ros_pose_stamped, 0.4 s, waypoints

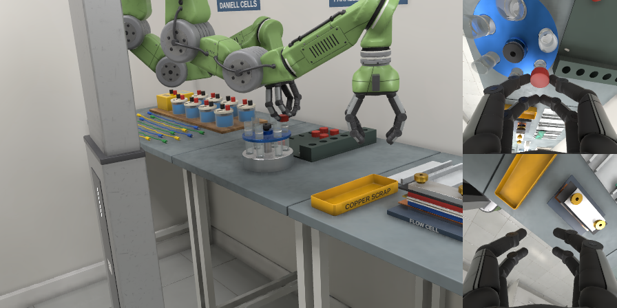R 338 -527 205, 0 0 -100, 79 -61 0, 42, tips 19 -28 146, 18 29 146, -18 29 147, -18 -29 147. L 402 -36 157, 9 -24 -97, 94 33 0, 25, tips 18 20 146, 18 -21 147, -18 -7 142, -18 7 142. Base. Camera -345 -1391 508, 36 89 -29, 91 -40 -8
right_pose: {position: {x: 0.3381, y: -0.5272, z: 0.2055}, orientation: {x: -0.897, y: -0.443, z: 0.001, w: 0.001}}
right_gripper: {position: 0.0419}
right_thumb: {thumb_x: 0.0189, thumb_y: -0.0284, thumb_z: 0.1462}
right_index: {index_x: 0.0184, index_y: 0.0295, index_z: 0.1464}
right_middle: {middle_x: -0.0184, middle_y: 0.0294, middle_z: 0.1468}
right_ring: {ring_x: -0.0184, ring_y: -0.0293, ring_z: 0.1466}
left_pose: {position: {x: 0.4022, y: -0.0363, z: 0.1570}, orientation: {x: 0.574, y: 0.809, z: -0.073, w: 0.104}}
left_gripper: {position: 0.0250}
left_thumb: {thumb_x: 0.0183, thumb_y: 0.0201, thumb_z: 0.1464}
left_index: {index_x: 0.0184, index_y: -0.0209, index_z: 0.1468}
left_middle: {middle_x: -0.0184, middle_y: -0.0066, middle_z: 0.1420}
left_ring: {ring_x: -0.0184, ring_y: 0.0071, ring_z: 0.1421}
base: {forward: 0.0000, left: 0.0000, turn_left: 0.000}

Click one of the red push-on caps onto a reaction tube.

right_pose: {position: {x: 0.3380, y: -0.5272, z: 0.2054}, orientation: {x: -0.897, y: -0.443, z: 0.001, w: 0.001}}
right_gripper: {position: 0.0422}
right_thumb: {thumb_x: 0.0189, thumb_y: -0.0277, thumb_z: 0.1461}
right_index: {index_x: 0.0184, index_y: 0.0295, index_z: 0.1466}
right_middle: {middle_x: -0.0184, middle_y: 0.0297, middle_z: 0.1470}
right_ring: {ring_x: -0.0184, ring_y: -0.0290, ring_z: 0.1465}
left_pose: {position: {x: 0.4026, y: -0.0370, z: 0.1529}, orientation: {x: 0.574, y: 0.809, z: -0.073, w: 0.104}}
left_gripper: {position: 0.0291}
left_thumb: {thumb_x: 0.0183, thumb_y: 0.0228, thumb_z: 0.1466}
left_index: {index_x: 0.0184, index_y: -0.0230, index_z: 0.1471}
left_middle: {middle_x: -0.0184, middle_y: -0.0120, middle_z: 0.1434}
left_ring: {ring_x: -0.0184, ring_y: 0.0125, ring_z: 0.1435}
base: {forward: 0.0001, left: -0.0002, turn_left: 0.000}
